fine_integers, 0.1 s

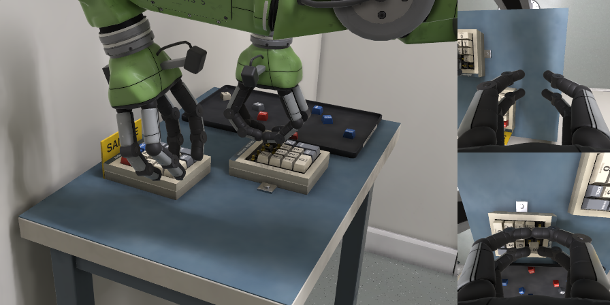R 437 53 56, 0 4 -100, 100 7 0, 0, tips 18 -10 128, 18 5 127, -18 13 131, -18 -13 131. L 477 251 101, -31 -10 -95, -1 99 -11, 30, tips 18 23 146, 18 -23 147, -18 -23 147, -18 23 147. Base. Camera 126 841 452, 38 -81 -44, -90 -44 2
43717,5310,5641,-21306,-22776,-434,0,1842,-995,12754,1842,507,12652,-1842,1335,13091,-1842,-1318,13059,47740,25109,10132,-27,-28227,1527,2955,1843,2284,14649,1842,-2271,14665,-1842,-2297,14677,-1842,2253,14674,0,0,0

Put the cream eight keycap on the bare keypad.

42949,6541,5053,-22033,-22009,-491,0,1842,-965,12736,1842,474,12641,-1842,486,12645,-1842,-472,12617,47742,25091,10134,-24,-28226,1530,2946,1843,2297,14649,1842,-2265,14675,-1842,-2332,14686,-1842,2288,14683,20,13,1
